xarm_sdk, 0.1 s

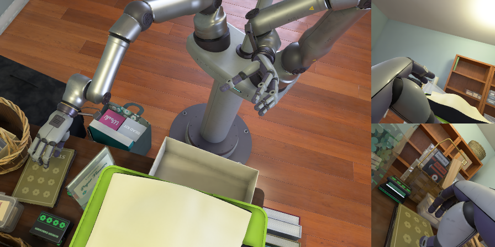R 844 -164 83, 55 10 -83, 78 30 55, 47, tips 17 20 137, 25 83 138, 6 84 138, -15 84 134. L 442 205 408, 97 -9 -24, -21 -83 -52, 106, tips 17 12 136, 28 -115 137, 6 -116 138, -18 -116 134. Camera 927 358 1033, -44 -27 -86, -66 75 10
right.set_servo_cartesian([844.1, -163.7, 83.0, 146.2, 5.2, 107.6])
right.set_gripper_position(379)
right.move_thumb(16.5, 19.7, 136.7)
right.move_index(25.4, 83.1, 138.2)
right.move_middle(5.5, 83.6, 137.8)
right.move_ring(-14.8, 84.3, 134.1)
left.set_servo_cartesian([442.5, 204.6, 407.6, -114.9, -54.9, -74.7])
left.set_gripper_position(850)
left.move_thumb(16.5, 12.1, 135.8)
left.move_index(28.4, -114.9, 137.3)
left.move_middle(5.5, -115.6, 137.8)
left.move_ring(-17.6, -116.0, 133.8)

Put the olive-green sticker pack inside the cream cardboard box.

right.set_servo_cartesian([850.5, -163.9, 71.1, 145.8, 5.3, 107.5])
right.set_gripper_position(382)
right.move_thumb(16.6, 19.2, 137.1)
right.move_index(25.3, 83.3, 138.2)
right.move_middle(5.5, 83.7, 137.9)
right.move_ring(-15.2, 84.1, 134.0)
left.set_servo_cartesian([442.5, 204.7, 407.5, -114.9, -55.0, -74.7])
